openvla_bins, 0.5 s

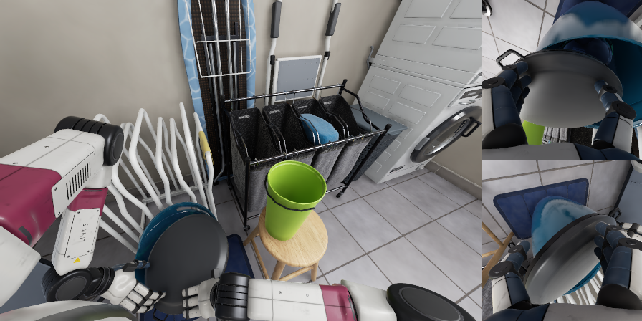R -105 416 496, -39 59 71, -89 -5 -45, 106, tips 0 -63 145, 23 60 147, 0 61 146, -23 64 147. L -300 402 533, 40 56 73, -63 -41 66, 105, tips 0 65 144, 23 -60 147, 0 -58 147, -23 -64 147. Camera 1129, 0 -74 -67

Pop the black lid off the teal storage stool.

131 127 131 131 118 159 167 128 138 128 128 119 128 128 119 128 128 118 128 128 128 128 128 128 128 206 128 128 128 128 128 128 128 128 128 128 128 128
